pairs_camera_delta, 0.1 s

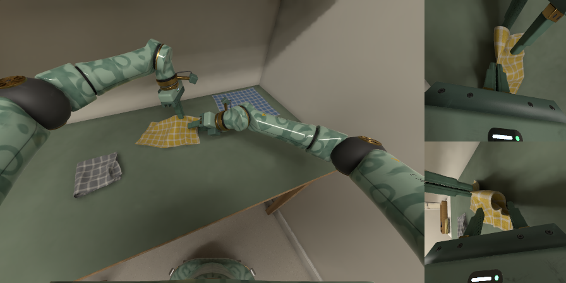R -67 -57 576, -77 10 63, 64 15 76, 49. L -125 -107 566, 15 66 73, -16 75 -64, 2. Base. Head 0 50. Camera 1254, 0 -64 -77

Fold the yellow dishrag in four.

R: position x=-5 y=+0 z=+0 | L: position x=+0 y=+0 z=+0 grip=-2
